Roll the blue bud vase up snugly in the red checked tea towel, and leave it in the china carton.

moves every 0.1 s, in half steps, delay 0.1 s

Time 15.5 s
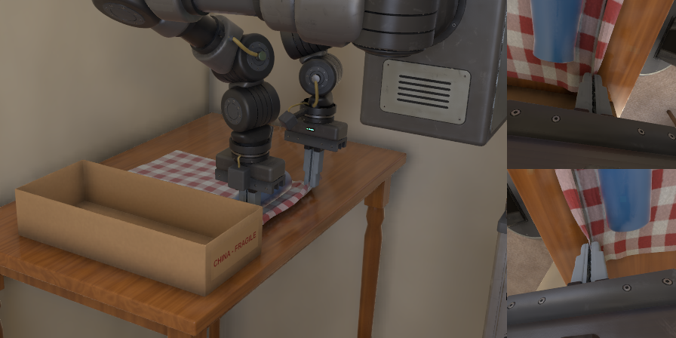C521 R531649622497600496415499552002e537549678 L501649573502600504585500447002e459543543

R453456528 L453456528
R448464532 L447464533
R441478535e511466511 L441478535
R440490538 L440490538
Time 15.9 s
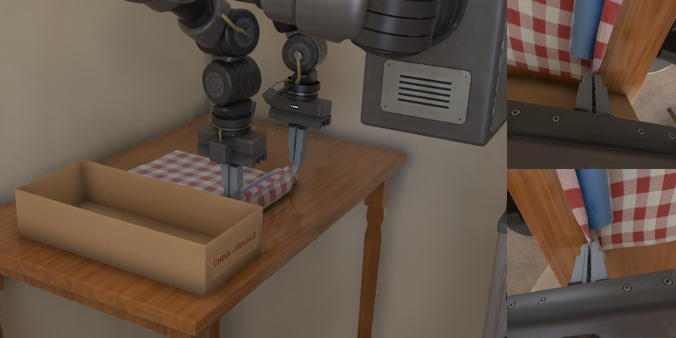C521 R522640627497600495415500552002e539540681 L493640578503600504585500447002e458534539

R440502538 L438502539
R442512537 L439514536e502506504
R447524533 L447524533e505512511
R453532528 L454532530
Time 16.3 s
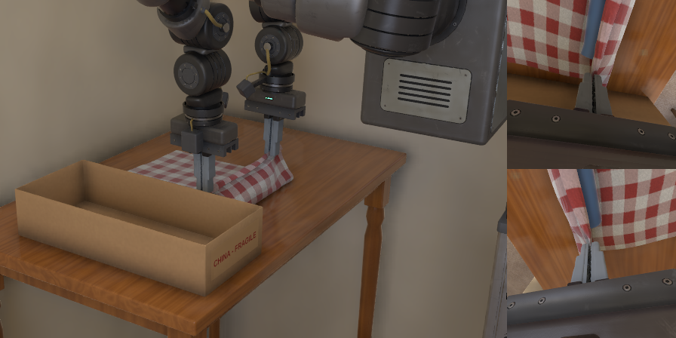C521 R510640635497600495415500552002e540537681 L481640586503600504585500447002e457533539

R465538521 L465538521
R478540514 L477540512
R490532506 L489532505
R496520502500500500515 L497520503500500500517
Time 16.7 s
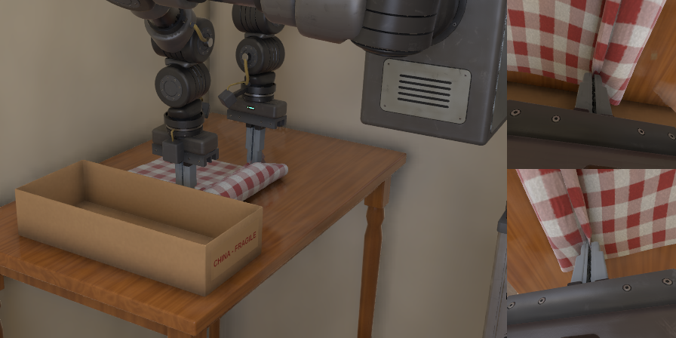C521 R503647639497600495415500552002e538543680 L473647590503600504585500447002e458538541

R500508500 L500510500
hold
hold
R500500500
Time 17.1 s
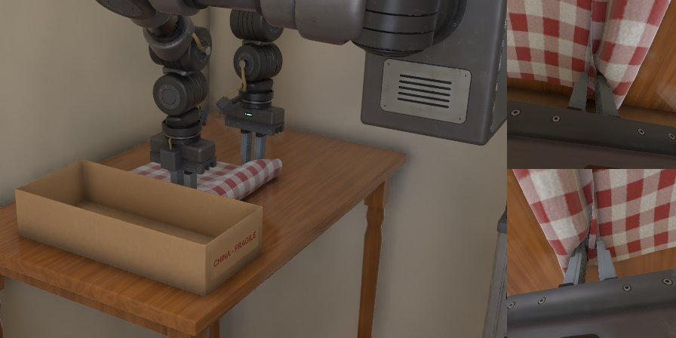C521 R502650640497600495415500552017e538545680 L473650591503600504585500447019e459541542

L500498500
R500496500500500500509 L501494502500500500508
R500484500 L499478503
R498470501500502500505 L496460502500500500503
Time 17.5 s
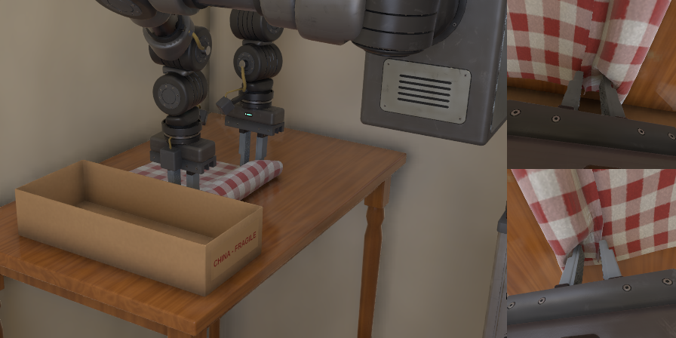C521 R502650640497600495415500552026e538544680 L473649591503600504585500447027e459540542

R498454494500508500500 L486438497502500499500
R497446488500518500511 L474424489504500498507
R499456472502536499500 L452416479506500498500
R501472456501556497513 L436416470508500494507
